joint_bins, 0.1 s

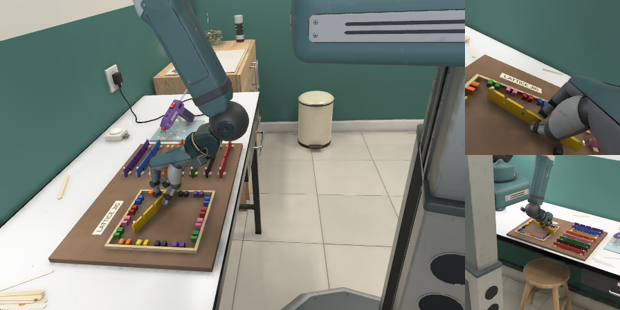R joints -13 82 120 -72 19, 440 117 796, 18 25 -95, 98 -4 18, 0, tips 15 40 124, 16 55 126, 6 44 69. Torso joints 820. Base. Camera 38 565 1219, 39 -78 -50, -91 -40 -8

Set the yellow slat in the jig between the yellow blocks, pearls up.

128 127 129 128 128 1 128 128 128 128 128 128 128 128 127 128 128 128 128
